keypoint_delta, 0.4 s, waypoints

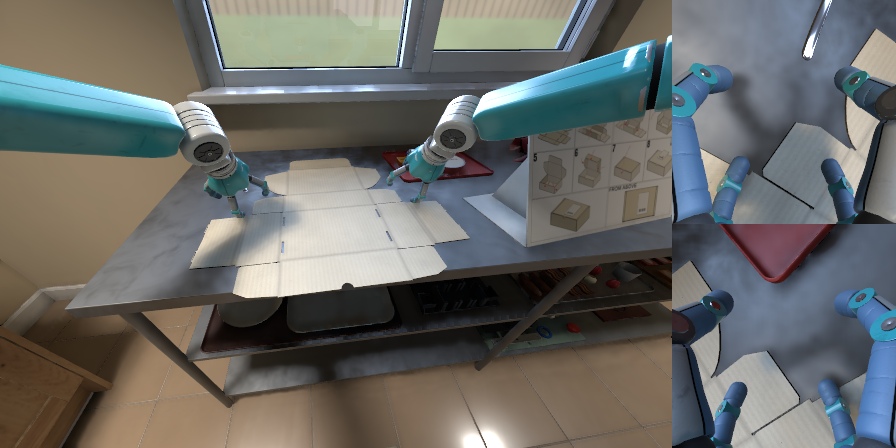R 196 285 531, -8 82 57, 11 58 -81, 89, tips 0 -53 124, 53 0 123, 0 49 124, -53 0 123. L -229 285 468, -10 82 56, -11 -57 82, 89, tips 0 53 123, 53 0 123, 0 -50 123, -53 0 123. Base. Head -7 39. Camera 324, 0 63 78, 100 0 0

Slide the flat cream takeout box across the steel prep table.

R508504440498494511500509488t500500500i500500500m500514498r500500500 L508503439500498505501503496t500500500i500500500m500494500r500500500 B500500500
